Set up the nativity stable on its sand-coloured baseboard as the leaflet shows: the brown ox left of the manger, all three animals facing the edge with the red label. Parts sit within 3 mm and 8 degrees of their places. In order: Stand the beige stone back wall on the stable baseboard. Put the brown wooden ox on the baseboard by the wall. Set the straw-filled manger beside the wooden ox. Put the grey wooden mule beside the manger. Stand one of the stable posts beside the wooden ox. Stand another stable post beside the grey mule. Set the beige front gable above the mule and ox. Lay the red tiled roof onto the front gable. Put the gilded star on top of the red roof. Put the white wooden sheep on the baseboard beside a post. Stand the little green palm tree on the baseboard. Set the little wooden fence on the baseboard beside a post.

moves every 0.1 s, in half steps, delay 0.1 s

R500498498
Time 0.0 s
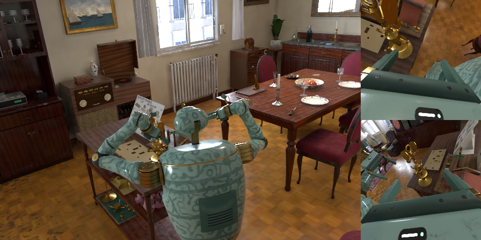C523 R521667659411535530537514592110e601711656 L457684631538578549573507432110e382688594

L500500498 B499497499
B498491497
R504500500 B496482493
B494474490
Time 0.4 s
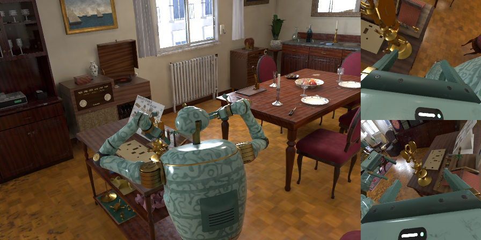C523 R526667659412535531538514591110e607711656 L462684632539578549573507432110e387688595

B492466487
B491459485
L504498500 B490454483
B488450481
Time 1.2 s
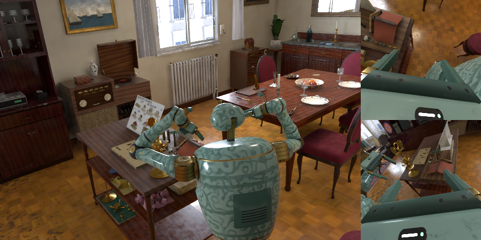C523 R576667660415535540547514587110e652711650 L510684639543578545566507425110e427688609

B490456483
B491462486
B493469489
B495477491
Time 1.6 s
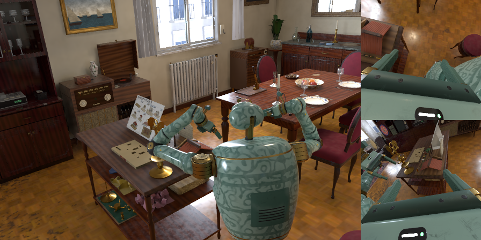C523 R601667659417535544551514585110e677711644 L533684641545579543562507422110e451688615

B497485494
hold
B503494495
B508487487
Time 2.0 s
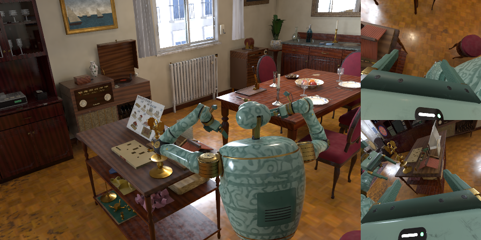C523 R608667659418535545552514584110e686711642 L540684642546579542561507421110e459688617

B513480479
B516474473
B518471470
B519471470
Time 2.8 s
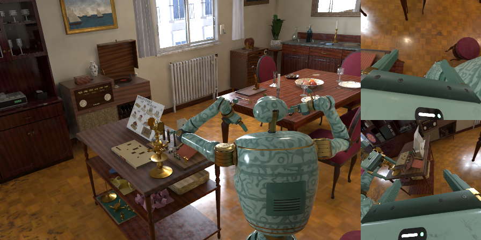C523 R643667669425535556564514576110e717711641 L574684662551579535549507413110e489688649

hold
B502500499
B504501498
B505501497
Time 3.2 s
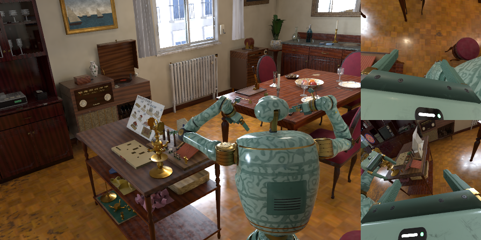C523 R645667670426535557565514575110e720711641 L576684664552578534548507412110e492688653

B507501496
B509501495
B510501495
B512501494
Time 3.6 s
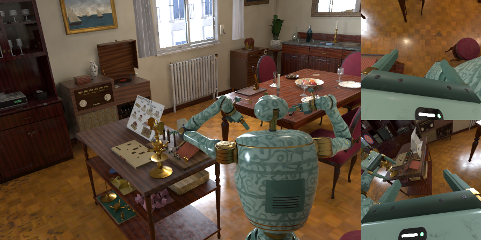C523 R646667672427535558566514574110e721711643 L577684667552578534547507412110e493688656

B513501492
B514501491
B516501491
B518501491
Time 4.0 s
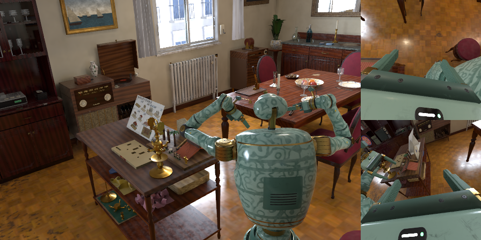C523 R649667677428535560567514573110e722711646 L579684673553578532545507411110e495688664

B519501490
B520501489
B521501488
B522502488
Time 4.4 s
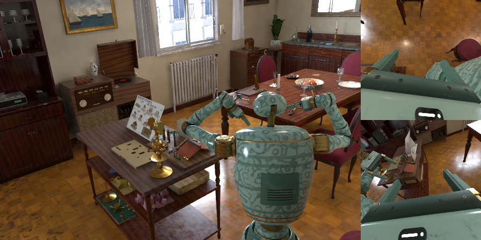C523 R652667684430535562570514570110e724711650 L582684683554578531542507409110e498688676

B522502487
B523501487
B524501487
B525502486
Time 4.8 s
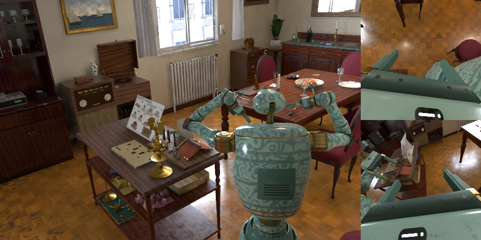C523 R656667692432535565572514568110e727711655 L586684693555578529538507408110e502688690

B525502486
B525502486
B525501486
B525501486
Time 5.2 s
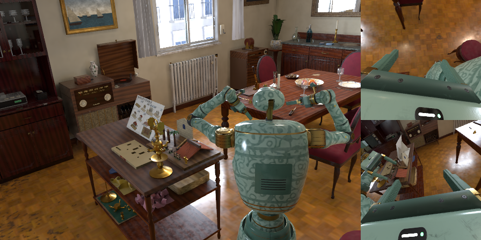C523 R661667701435535568575514564110e730711661 L591684705556578526534507406110e507688705

B526502486
B526502485
B525501486
B524501486
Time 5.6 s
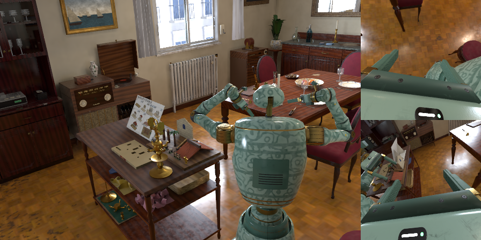C523 R666667710438535571578514561110e734711666 L597684717557578523530507405110e513688720

B524502486
B524502487
B523501487
B522501488
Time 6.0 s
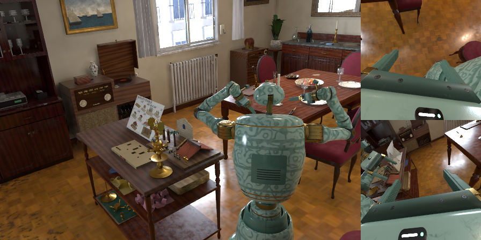C523 R673667718442535573581514557110e739711673 L604684729558578521525507404110e520688738

B521502488
B520502488
B519501489
B518501490
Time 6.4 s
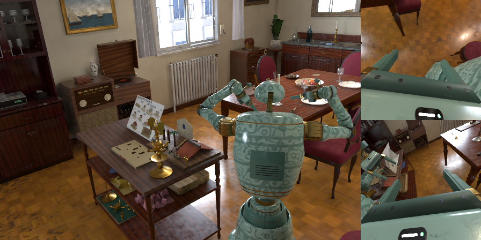C523 R678667725444535575583514554110e742711677 L609684738559578519522507403110e526688750

B517501491
B516501492
B514501492
B513501493
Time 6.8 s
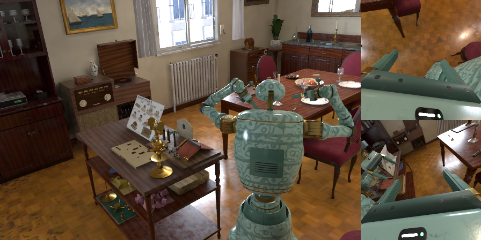C523 R682667730446535577584514552110e745711680 L613684744560579517519507402110e531688759

B511501494
B509501494
B508500495
B507500497
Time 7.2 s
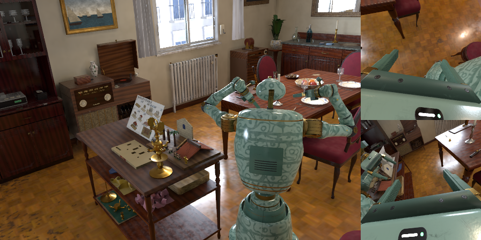C523 R684667732448535578585514551110e746711681 L616684748560578516518507402110e533688763

B505500498
B503500498
hold
hold
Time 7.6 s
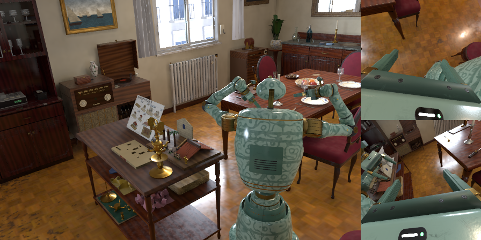C523 R685667733448535578585514550110e747711682 L617684750560578516517507402110e535688766

hold
R516512480503500506500 L477500507498490500460
R534526462505498513500 L451500515496480500460
R546538445510496519500e472606445 L434500521496472500460
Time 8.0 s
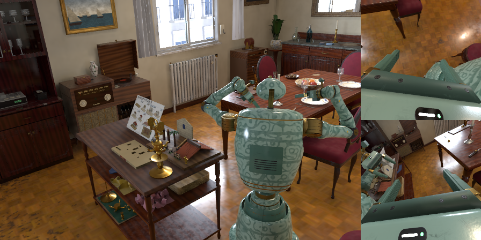C523 R688669731447532578585516551110e747714680 L614684751559579518522506403089e533688765

R552544436511496523500e450622445 L422500526494466503488
R553546430511498525500e436616447 L419500529494464503500
R550544424511498525500e428602449 L418498527494464503500
R544542419511496525500 L418500527494464503500
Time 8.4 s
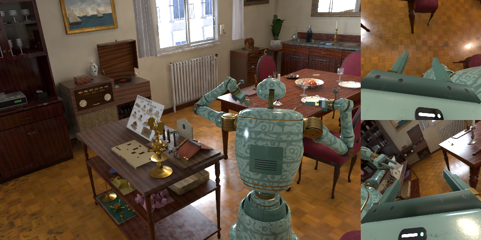C523 R701680714441513580579528554110e733744666 L595685757552580530548501413062e514689754

R535540414511496525500 L418502527494464503500
R524536407511496527500 L418504523496464502500
R516530402511494527500e429548475 L418504521496464502500
R503524399511494525500e436536485 L418506521496464502500
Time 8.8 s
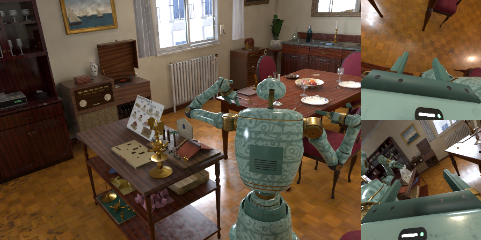C523 R706687697439496579572537558110e720756659 L580685762543582538567499426062e503688744

R493518398511496525500e444530488 L418506521496462500500
R483512395511496525500e453522491 L418506519496462500500
R475510396511494523500e463516494 L418508519496464502500
R469506397510494521500e471512495 L418508519494464503500
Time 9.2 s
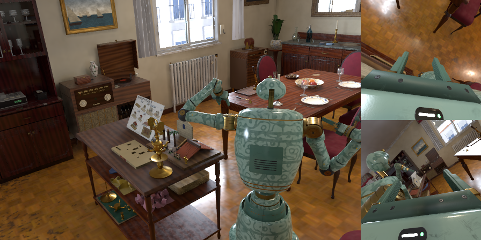C523 R704691672440476577562546563110e705763655 L560687767529584546587497451062e490684720

R463502397510494521500 L418508519494464503500
R459500400510494519500 L420508519496464500500
R457498400510494519500 L420510519496464500500
R455498400510494519500 L420510519496464502500
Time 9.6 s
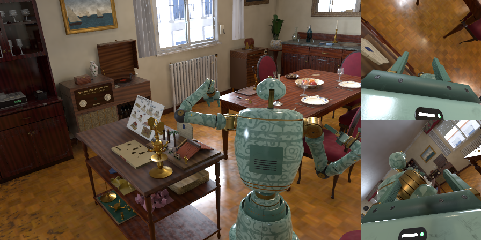C523 R696691653444463574555550567110e701765653 L544689771518585549596495472062e486680708

R456496404510494519500 L420510519496464502500
R461496422508494515500 L419510517496464502500
R470496443505496512500 L419512517494464503500
R484498467 L422512518494464503500e501492486
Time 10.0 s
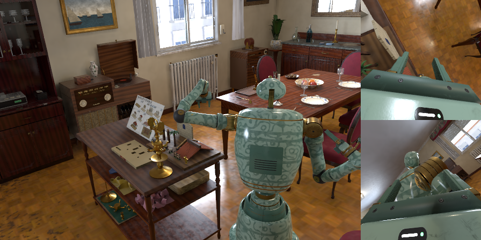C523 R688690635448452571547553571110e692766643 L526691775504587548600496499062e486677698

R495500488 L422512518496464502500e501494492
R500500498502498500500 L423514516496464502500e501492494
L423514514494462503500
L427518516494464503500
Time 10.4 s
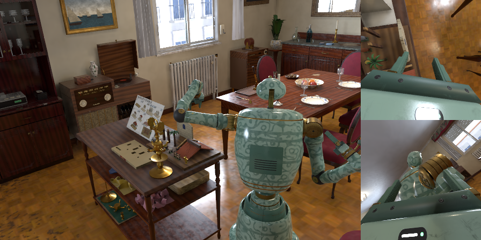C523 R687690632448450570546553572110e690766640 L509694779491589544596497527062e486675695

L433524515496464502500
L441532510496464502500
L450538507494466503500
L470540505496476500500
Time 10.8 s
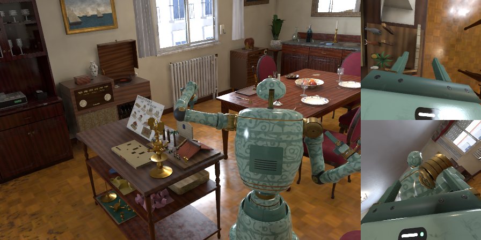C523 R687690632448450570545553572110e690766641 L495700782479591536586499552062e486673696

L490536503498486500500
L498524500
L500512500
L500504498
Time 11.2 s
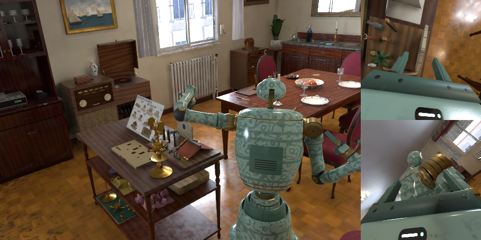C523 R687690633448450570545553572110e690766641 L492707782476591533580500560062e486674697

L500502498
hold
hold
hold
L499528510500498500490e497516508
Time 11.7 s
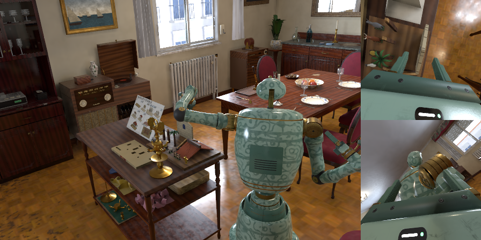C523 R687690633448450570545553572110e690766641 L492707782476591533580500560062e486674697

L496556521502498498500
L491566525
L486562522
L490548515
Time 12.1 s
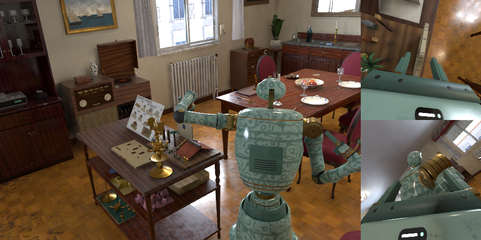C523 R686690633448450570545553572110e690766641 L491719787476592533580499560052e486677699

L491534511
L495518507
L498506502
hold
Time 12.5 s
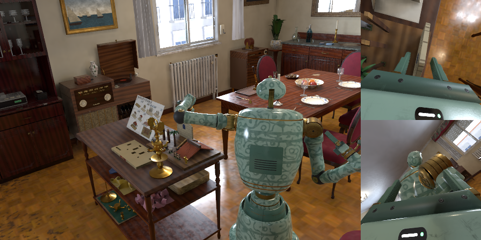C523 R687690633448450570545553572110e690766641 L489725789476591533580499560052e486679701

hold
L500500498500500500460
L500500500500500500460
L500498500500500500460
hold
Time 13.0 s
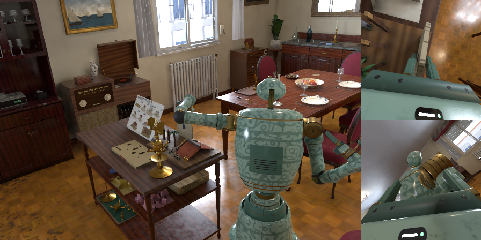C523 R687690633448450570545553572110e690766641 L489726789476591533580499560012e486679701

hold
hold
L500496498
L500476498
L500452500
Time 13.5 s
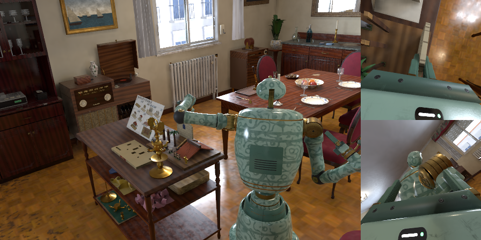C523 R687690633448450570545553572110e690766641 L489725789476591533580499560012e486679700

L496432498e500498504
L485420494498500500500
L468414483496500496500
L451416473493500493500
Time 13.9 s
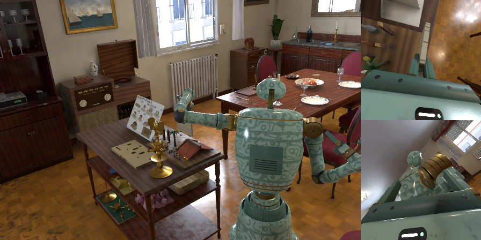C523 R687690633448450570545553572110e690766641 L488712788477592532580499560012e486677701

L438422468491500491500
L434428465489500491500
L429434461489498491500
L427440459489498491500
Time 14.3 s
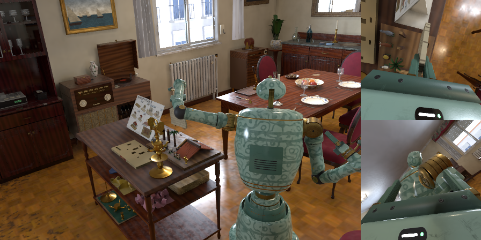C523 R686690633448450570545553572110e690766641 L474693780485596524580498560012e488667701

L421452456489498493500
L415468455492500497500
L411490453496500500500
L408510451500498504500
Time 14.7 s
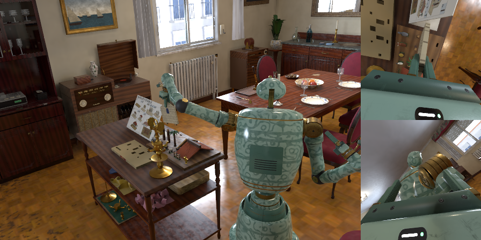C523 R687690633448450570545553572110e690766641 L458685772490598518580497560012e491660702

L409526453505498508500e487528489
L411536457507500509500
L413544461509500511500
L416548463513500513500
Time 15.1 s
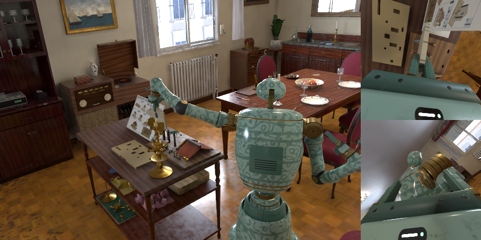C523 R686690632448450570545553572110e690767640 L439690763486597521580498561012e489665700

L420554464513500511500
L424560466511500511500
L435570471509500509500
L447576477507500505500
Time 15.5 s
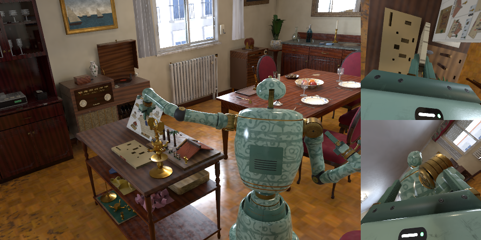C523 R686690633448450570545553572110e690767640 L420702755479593531580498561012e486674695

L468566487
L488550497500500502500
L500530500
L502514500
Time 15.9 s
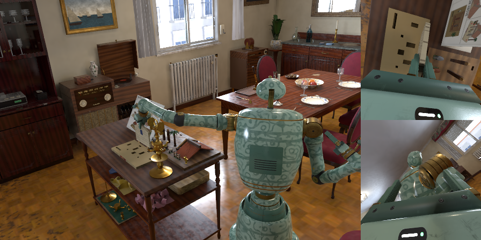C523 R686690633448450570545553572110e690767640 L412716752476591533579498561012e485682694

hold
L500500500
hold
hold
